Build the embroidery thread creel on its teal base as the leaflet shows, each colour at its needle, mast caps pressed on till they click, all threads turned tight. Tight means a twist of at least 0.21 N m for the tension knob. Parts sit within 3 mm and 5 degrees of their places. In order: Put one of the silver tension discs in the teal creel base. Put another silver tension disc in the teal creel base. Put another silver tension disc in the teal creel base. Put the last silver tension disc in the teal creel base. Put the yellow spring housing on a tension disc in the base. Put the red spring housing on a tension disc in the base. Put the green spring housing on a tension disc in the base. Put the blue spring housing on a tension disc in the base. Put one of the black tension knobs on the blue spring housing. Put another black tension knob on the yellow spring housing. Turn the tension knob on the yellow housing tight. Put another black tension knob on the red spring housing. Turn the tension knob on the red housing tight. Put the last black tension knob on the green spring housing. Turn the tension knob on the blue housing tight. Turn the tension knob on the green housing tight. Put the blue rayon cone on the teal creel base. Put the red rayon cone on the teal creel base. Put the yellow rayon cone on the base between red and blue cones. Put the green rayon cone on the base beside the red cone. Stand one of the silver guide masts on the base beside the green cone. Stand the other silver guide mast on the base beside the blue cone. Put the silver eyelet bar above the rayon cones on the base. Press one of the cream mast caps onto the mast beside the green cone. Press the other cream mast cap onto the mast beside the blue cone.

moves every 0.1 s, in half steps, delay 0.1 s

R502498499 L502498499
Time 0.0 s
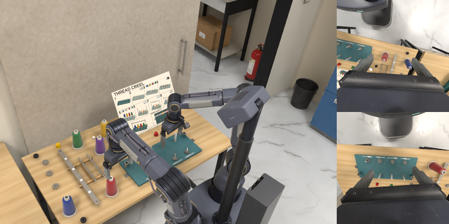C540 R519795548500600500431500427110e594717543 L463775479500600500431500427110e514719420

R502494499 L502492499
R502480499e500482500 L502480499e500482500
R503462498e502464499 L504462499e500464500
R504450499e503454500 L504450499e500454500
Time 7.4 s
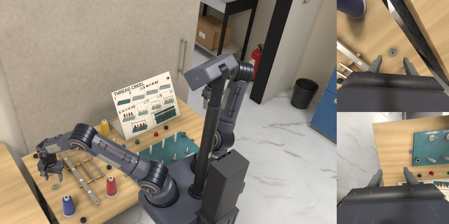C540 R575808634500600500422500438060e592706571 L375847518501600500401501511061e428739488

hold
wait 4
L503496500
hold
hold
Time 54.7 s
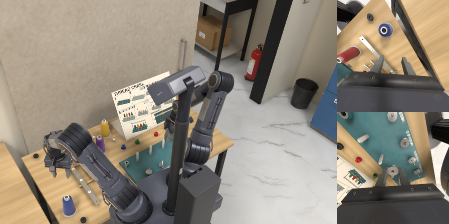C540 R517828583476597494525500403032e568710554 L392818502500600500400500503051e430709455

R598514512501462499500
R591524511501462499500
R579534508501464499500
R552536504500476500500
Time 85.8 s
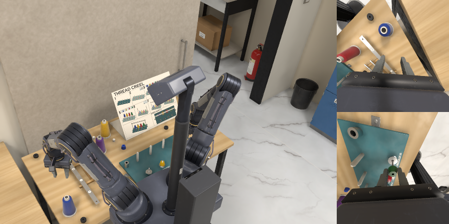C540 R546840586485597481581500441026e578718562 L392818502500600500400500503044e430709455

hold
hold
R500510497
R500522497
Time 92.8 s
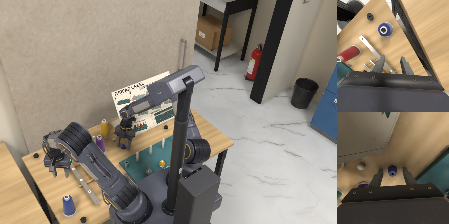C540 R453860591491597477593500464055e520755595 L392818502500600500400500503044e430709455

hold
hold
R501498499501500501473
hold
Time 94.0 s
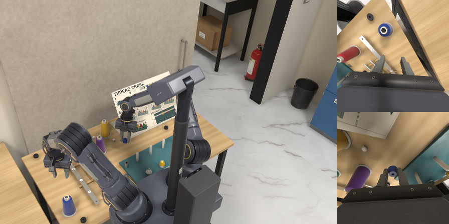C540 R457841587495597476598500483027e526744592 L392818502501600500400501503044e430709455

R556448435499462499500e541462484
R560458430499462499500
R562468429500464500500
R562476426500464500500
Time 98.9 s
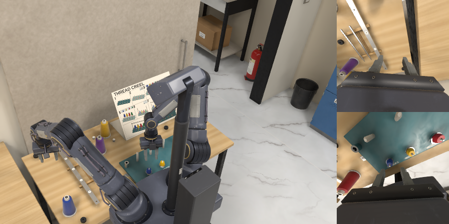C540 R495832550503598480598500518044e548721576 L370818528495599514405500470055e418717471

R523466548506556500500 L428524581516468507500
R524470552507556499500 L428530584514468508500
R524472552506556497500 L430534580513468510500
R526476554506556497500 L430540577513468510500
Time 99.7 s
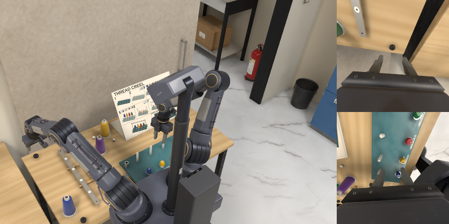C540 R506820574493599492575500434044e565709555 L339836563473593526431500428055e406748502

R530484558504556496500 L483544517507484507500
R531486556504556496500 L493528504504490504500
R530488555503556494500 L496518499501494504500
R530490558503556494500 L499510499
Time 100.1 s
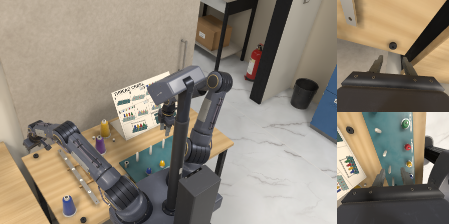C540 R511817585493600496547500412044e566709553 L335844567467591526439500421055e406753505

R530492558503556494500 L500504500501498501500
R531498556501556493500
R530502552501554493500
R523510539500544494500
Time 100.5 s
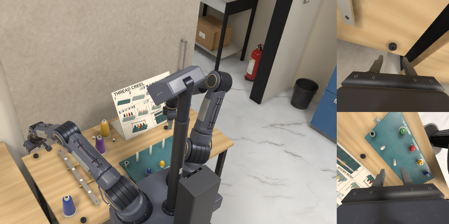C540 R518816598497600499506500400044e565710555 L335846567465590526440500420055e406754506

R516516527500534497500
R509512511501518499500
R503502503501506499500
hold
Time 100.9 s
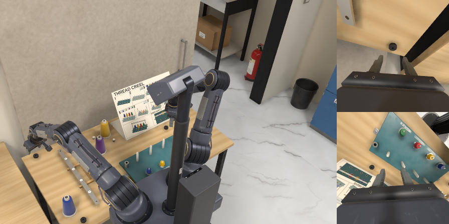C540 R521818604500600500481500402044e564711559 L335846567465590526440500420055e406754506

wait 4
R500500497
hold
hold
hold
L501514499
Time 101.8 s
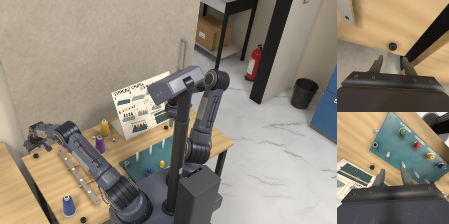C540 R521818604500600500481500402044e564711559 L335846567465590526440500420055e406754506

L503532500
L503540500
L501538501500500500500
L503538500
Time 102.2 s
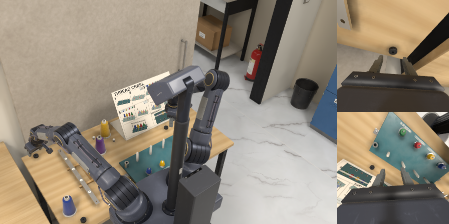C540 R521818604500600500481500402044e564711559 L335851567465590526440500420055e405757507

L501530499
L501518499
hold
hold
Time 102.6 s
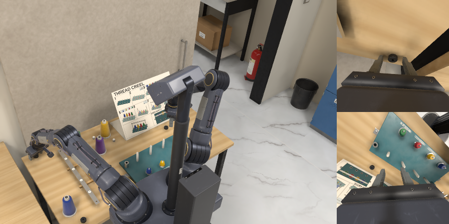C540 R521818604500600500481500402044e564711559 L335858567465590526440500420055e404762509

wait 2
L501498499500500500460
L501498499500500500460
L501498499500500500460
L500498497500500500464
hold
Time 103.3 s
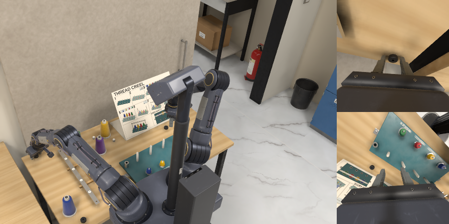C540 R521818604500600500481500402044e564711559 L335858567465590526440500420034e404762509

hold
L501496499
L501476499
L504450496
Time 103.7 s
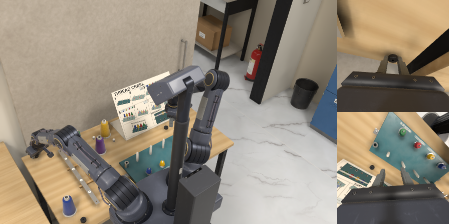C540 R521818604500600500481500402044e564711559 L335858567465590526440500420027e404762509

L511426486
L522418472
L538432450
L550456437
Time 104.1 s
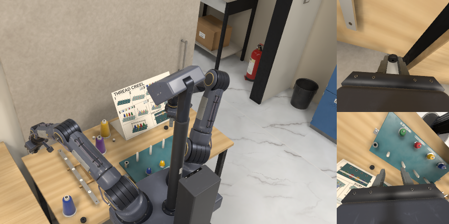C540 R521818604500600500481500402044e564711559 L338843563465590526440500420027e407750505

L543496447
L528522466
L511524483
hold
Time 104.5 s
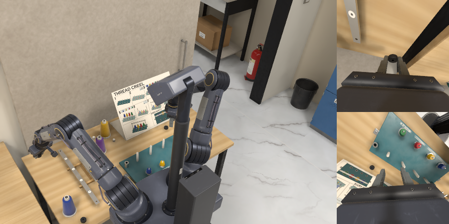C540 R521818604500600500481500402044e564711559 L346843554465590526440500420027e411738500

hold
hold
B499497500
B494490500
B487479500
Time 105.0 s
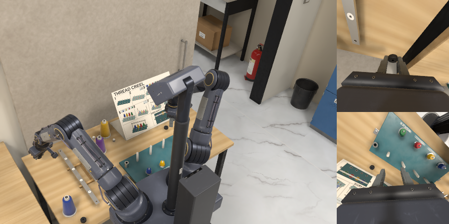C540 R521818604500600500481500402044e564711559 L346844554465590526440500420027e411738500

B481468500
B476460500
B472452499
B469448499
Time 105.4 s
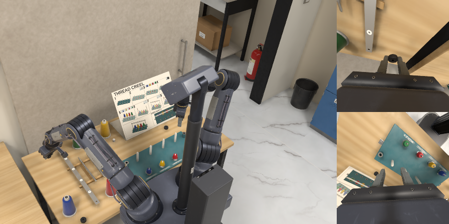C540 R536818606500600500481500402044e579711561 L361843556465590526440500420027e426738502

B468446500
B467446500
B468447500
B472453500
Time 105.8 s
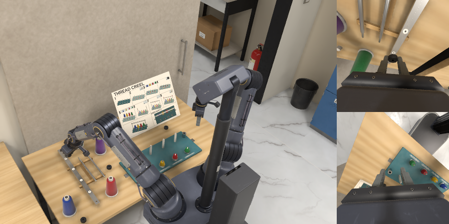C540 R563818610500600500481500402044e605711565 L387843559465590526440500420027e452738505

B476459500
R497498497 B481468499
B488478499
B494490500
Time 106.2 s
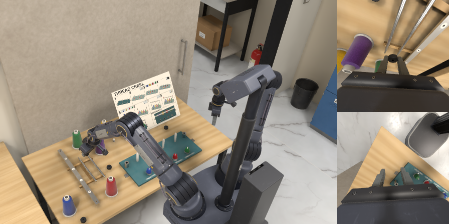C540 R585819613500600500480500402044e628711568 L410843563465590526440500420027e475739509

hold
hold
hold
hold
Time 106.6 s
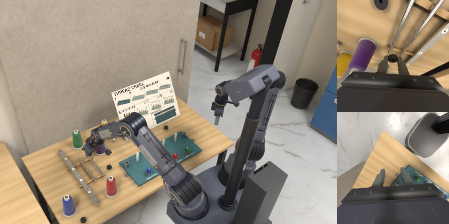C540 R586818613500600500481500402044e628711568 L410844563465590526440500420027e475739509

hold
L501498499
hold
hold
L514480494500496500500
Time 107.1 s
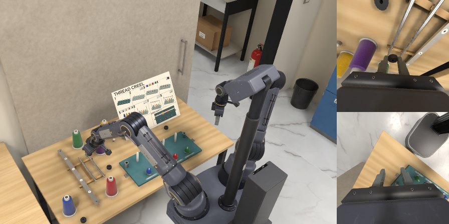C540 R586818613500600500480500402044e628711568 L411843563465590526440500420027e475738509

L531462491500492500500
L561454487500486500500
L583462481500484500500
L596470479500482500500
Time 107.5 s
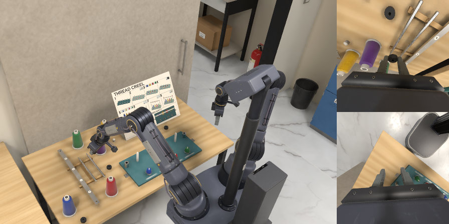C540 R586818613500600500480500402044e628711568 L420836561463590523446500416027e482731509

L599478476500482500500
L603484475500482500500
L603488475499482499500
L602490476497482500500
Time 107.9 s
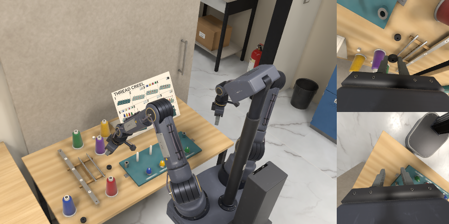C540 R586818613500600500480500402044e628711568 L441832556461590519458501409027e501720512

L602492476499482501500
L603494475500480500500
L603498475500482500500
L603502475499482499500
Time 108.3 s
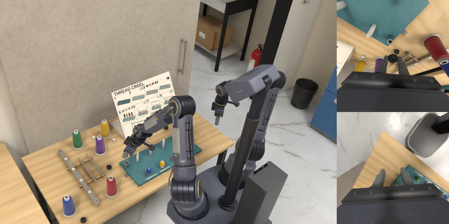C540 R586818613500600500480500402044e628711568 L463831551458590513471500404027e524716515

L603504475499482499500
L596510477500482500500
L589518478500484500500
L561522484500488500500
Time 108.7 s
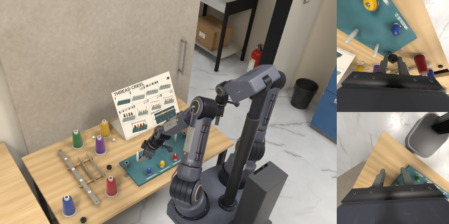C540 R586818613500600500480500402044e628711568 L484832546457590507484500401027e546717515

L532524490
L511522494500496497500
L506518497
L503512497
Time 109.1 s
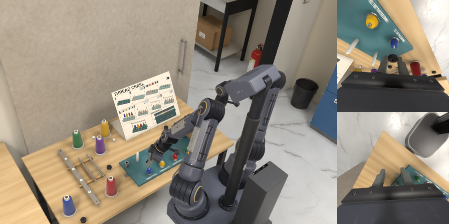C540 R586818613500600500480500402044e628711568 L491837545457590505489500401027e554720517

L503506497
hold
hold
L500500497
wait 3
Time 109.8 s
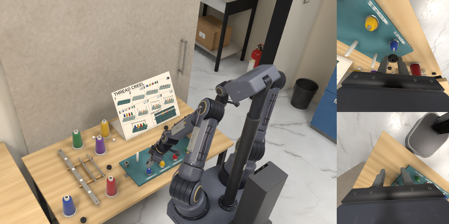C540 R586818613500600500480500402044e628711568 L491839545457590505489500401027e554721518

hold
hold
hold
L499498496
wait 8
L503508497
L503516497501500501500
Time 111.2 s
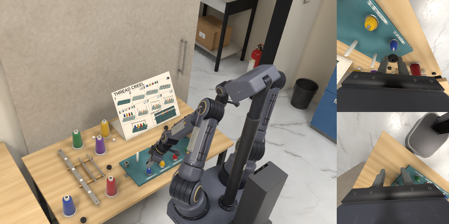C540 R586818613500600500480500402044e628711568 L491839545457590505488500401027e554721518

L501522496
L501522496
L500522497
L500520497
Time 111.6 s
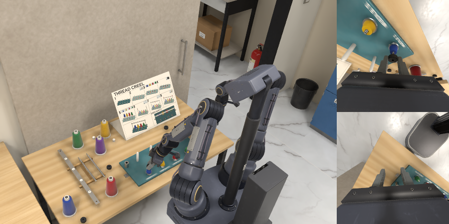C540 R586818613500600500480500402044e628711568 L492843544457590505489500401027e554724521

L500512497500500500500
hold
hold
L499504499500500500516
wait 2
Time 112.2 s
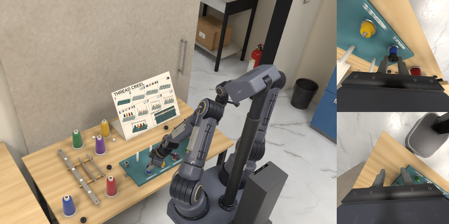C540 R586818613500600500480500402044e628711568 L492845544456590505489500401027e554726523

hold
hold
hold
hold
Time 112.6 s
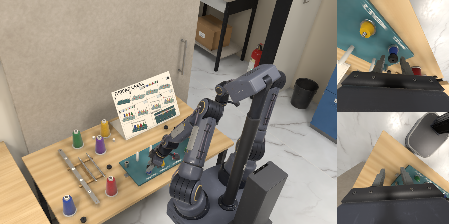C540 R586819613500600500480500402044e628711568 L492846545456590505489500401043e554726524

hold
L500498497
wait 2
L499476493
L496454484500502497512
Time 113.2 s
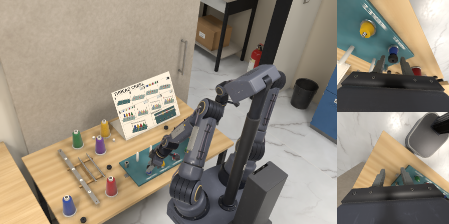C540 R586818613500600500480500402044e628711568 L492846544456590505489500401043e554726524

L485454452499504493500
L472468417498504490500
L461482400498506487500
L455488400498508487500
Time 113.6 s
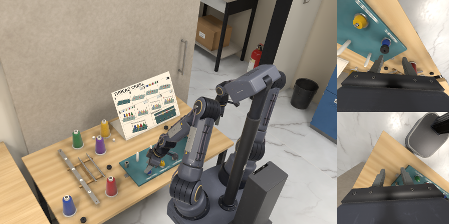C540 R586818613500600500480500402044e628711568 L489837535461592505486500401055e547716514

L451494404497508489500
L447496406497506489500
L440500407497506489500
L436502411497506489500
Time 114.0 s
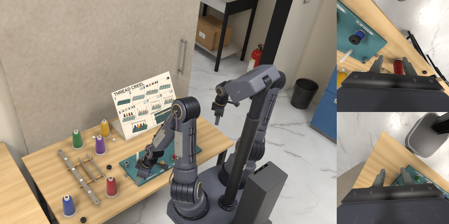C540 R586818613500600500480500402044e628711568 L478836515470595506480500402055e523707500

L434502419497506489500
L433502423497506489500
L426504424496506490500
L422504429496506490500e441518440
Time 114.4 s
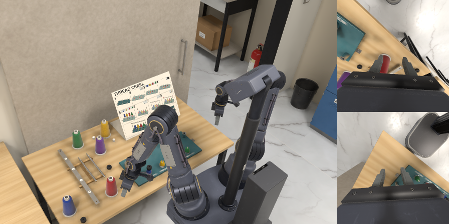C540 R586818613500600500480500402044e628711568 L462836495480598506475501403055e499707476

L415506430496506487500e443524455
L415510436496506487500
L410514440496508487500
L410514448496508490500
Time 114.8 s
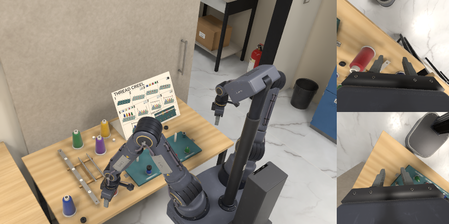C540 R586818613500600500480500402044e628711568 L446838483488599504471500404055e490711469

L406520453496506490500
L411524463496506490500
L433526474497506492500
L459524485499504496500
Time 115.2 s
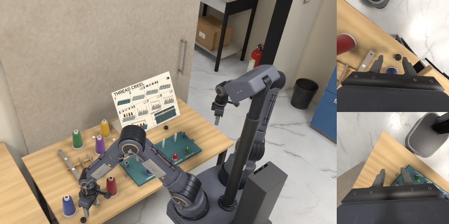C540 R586818613500600500480500402044e628711568 L426842473496600501466500406055e476721469

L477518492499502499500
L489512497499502499500
L494506497
L497502497
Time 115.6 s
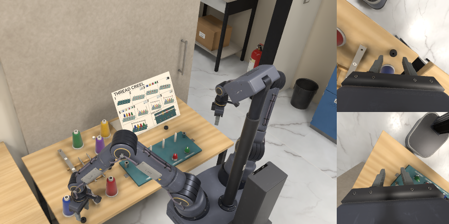C540 R586818613500600500480500402044e628711568 L420847471500600500463500407055e470728469

hold
hold
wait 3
L503498500
L504498501
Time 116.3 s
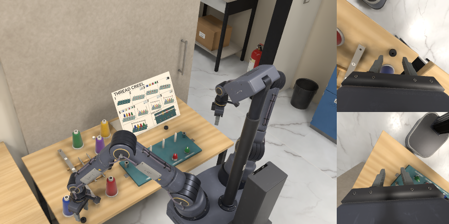C540 R586818613500600500480500402044e628711568 L419847471500600500463500407055e469728469

hold
hold
hold
L501514499
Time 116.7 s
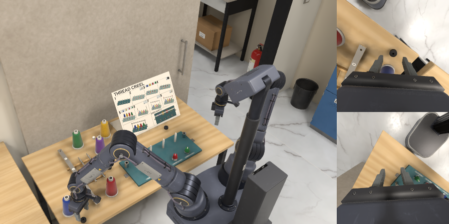C540 R586818613500600500480500402044e628711568 L419847471500600500463500407055e469728470

L503530497
L504540499
L503538500501498499500
L501536499
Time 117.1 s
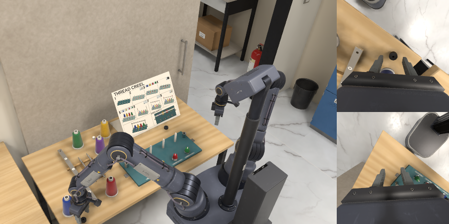C540 R586818613500600500480500402044e628711568 L420854471500600500463500407055e467731470

L501532499500500500500
L501518499
hold
L501498499
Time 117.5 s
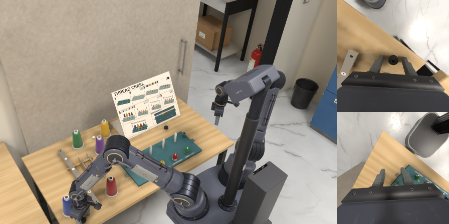C540 R586818613500600500480500402044e628711568 L420859471500600500464500407055e463736471

hold
L501498499500500500460
L501498499500500500460
L501498499500500500460
L503498500500500500464
hold
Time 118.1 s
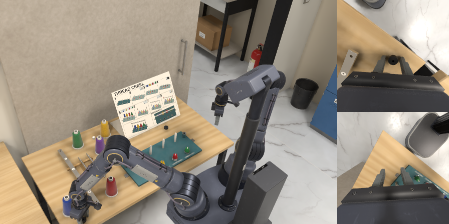C540 R586818613500600500480500402044e628711568 L420859471500600500464500407034e463736470

hold
L501494499
L503474500
L511450503
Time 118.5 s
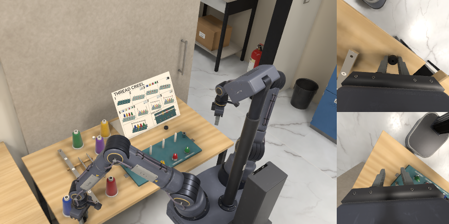C540 R586818613500600500480500402044e628711568 L420859471500600500464500407027e463736471

L537436511500496500500
L565434522500494500500
L585446530500494500500
L595458540500494500500
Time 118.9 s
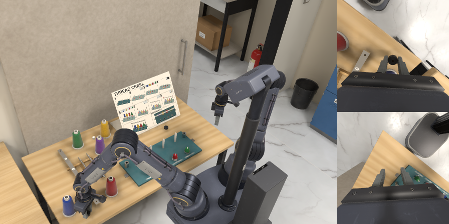C540 R586818613500600500480500402044e628711568 L429846475500600500466500406027e476721470

L598468549500494500500
L597474553499494499500
L592478554500494497500
L592480560501494499500
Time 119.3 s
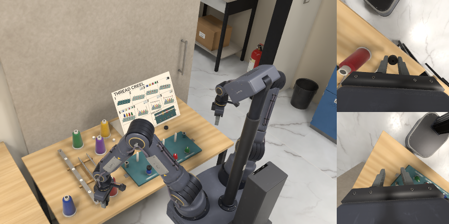C540 R586818613500600500480500402044e628711568 L447840484500600500470500405027e486714472

L590482566500494500500
L585484567500494500500
L583488570501494499500
L583488573501494499500
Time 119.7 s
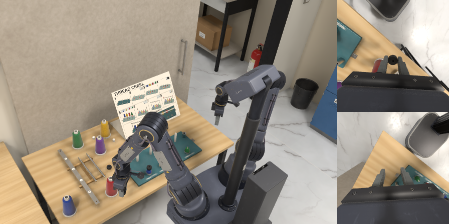C540 R586818613500600500480500402044e628711568 L466836497500600500475500403027e496708476

L578490577500494500500
L577490581500494500500
L576492583501494499500
L570494583501494499500
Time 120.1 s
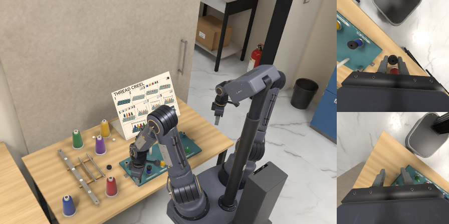C540 R586818613500600500480500402044e628711568 L483834514499600499479499402027e505706485

L564496586501494499500
L563496590501494499500
L559498591501494499500
L555500593
